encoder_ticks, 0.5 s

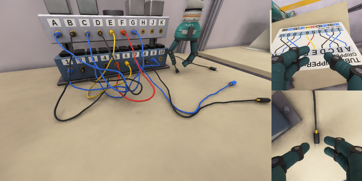R joints 103 68 -114 81 113 -63 146, 524 -361 51, -1 0 -100, -52 -85 0, 27, tips 0 -22 146, 12 22 147, -12 22 147. L joints 88 118 -46 109 122 -115 -83, 264 454 363, -1 1 -100, 30 95 1, 27, tips 0 22 146, 12 -21 147, -12 -21 147. Torso joints 478. Base. Head -20 35. Camera 190 -30 198, 77 -28 -58, -34 -94 0
3222,2823,756,2967,3330,1333,3708,27,0,-22,146,12,22,147,-12,22,147,3049,3387,1526,3290,3433,735,1099,27,0,22,146,12,-21,147,-12,-21,147,478,0,0,2048,1820,2451

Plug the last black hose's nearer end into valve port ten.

3164,2789,764,2923,3323,1370,3693,19,0,-19,145,12,18,146,-12,18,147,3049,3385,1526,3290,3432,734,1100,27,0,22,146,12,-21,146,-12,-22,146,478,0,0,2048,1819,2451
